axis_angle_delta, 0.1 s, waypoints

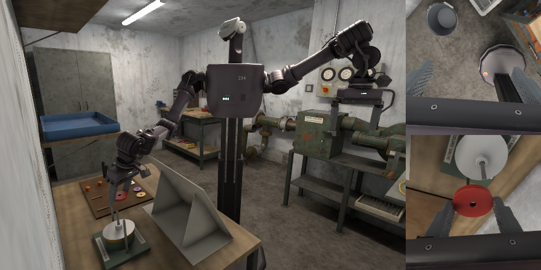R 590 -406 1018, -10 -33 -94, 96 -29 0, 54. L 500 376 1266, 0 0 -100, 0 -100 0, 110. Base. Camera 1223 -33 1410, -96 -11 -25, -12 99 0

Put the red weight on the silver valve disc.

right position: 1.6 -0.4 -2.2; rotation: 0.18 -0.11 -0.98 10.6; gripper: 4.4
left position: -0.1 0.0 0.0
base: 0.0 0.0 0.0
